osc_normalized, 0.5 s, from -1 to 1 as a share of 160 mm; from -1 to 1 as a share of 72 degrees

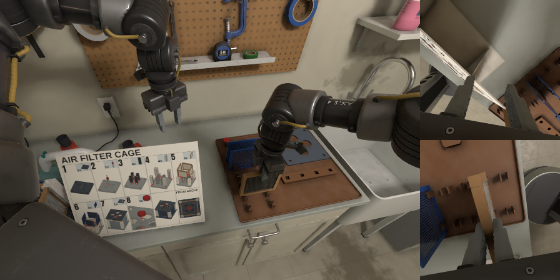R 532 29 1044, 0 -1 -100, -81 -59 0, 11. L 476 327 1202, 0 2 -100, 92 -39 0, 44. Base. Head 25 46. Camera 123 34 1589, 63 29 -72, 42 -91 0

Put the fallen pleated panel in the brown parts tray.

[0.012, 0.006, -0.069, 0.000, 0.000, 0.000, 1.00, 0.000, 0.000, 0.000, 0.000, 0.000, 0.000, 0.21, 0.000, 0.000, 0.000, 0.000, 0.000]
